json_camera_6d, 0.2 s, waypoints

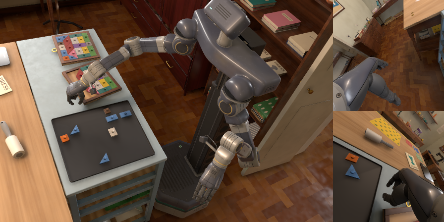R -463 -42 1564, -14 64 76, -96 8 -25, 10, tips 15 29 124, 15 65 126, 6 43 74, -10 40 66, -21 39 60. L 148 312 1254, -14 64 76, 53 -60 60, 96, tips 15 12 123, 21 -106 124, 4 -106 125, -13 -107 122, -28 -104 102. Base. Camera 1296, 14 -64 -75
{"right": {"position": [-0.463, -0.042, 1.564], "rotation": [0.221, 0.767, -0.602, -0.965, 0.083, -0.249], "gripper": 0.010, "thumb": [0.015, 0.029, 0.124], "index": [0.015, 0.065, 0.126], "middle": [0.006, 0.043, 0.074], "ring": [-0.010, 0.040, 0.066], "little": [-0.021, 0.039, 0.060]}, "left": {"position": [0.148, 0.312, 1.254], "rotation": [-0.837, -0.482, 0.260, 0.531, -0.597, 0.602], "gripper": 0.096, "thumb": [0.015, 0.012, 0.123], "index": [0.021, -0.106, 0.124], "middle": [0.004, -0.106, 0.125], "ring": [-0.013, -0.107, 0.122], "little": [-0.028, -0.104, 0.102]}, "base": [0.000, 0.000, 0.000]}

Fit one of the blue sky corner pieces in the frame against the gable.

{"right": {"position": [-0.458, -0.006, 1.534], "rotation": [0.370, 0.739, -0.563, -0.919, 0.202, -0.340], "gripper": 0.010, "thumb": [0.015, 0.029, 0.124], "index": [0.015, 0.065, 0.126], "middle": [0.006, 0.043, 0.074], "ring": [-0.010, 0.040, 0.066], "little": [-0.021, 0.039, 0.059]}, "left": {"position": [0.148, 0.312, 1.254], "rotation": [-0.837, -0.483, 0.259, 0.531, -0.597, 0.602], "gripper": 0.096, "thumb": [0.015, 0.012, 0.123], "index": [0.021, -0.106, 0.124], "middle": [0.004, -0.106, 0.125], "ring": [-0.013, -0.107, 0.122], "little": [-0.028, -0.104, 0.102]}, "base": [0.000, 0.000, 0.000]}
